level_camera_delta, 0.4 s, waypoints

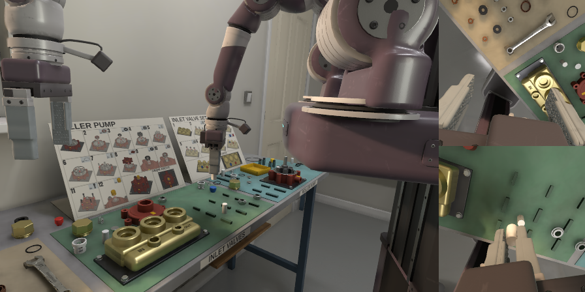R -4 231 774, -1 100 -1, 14 2 99, 14. L -268 93 408, 0 100 0, -10 0 100, 94. Base. Camera 378, 1 20 98, 100 -5 0

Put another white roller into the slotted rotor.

R529492600502500500486 L501500500 B500500500
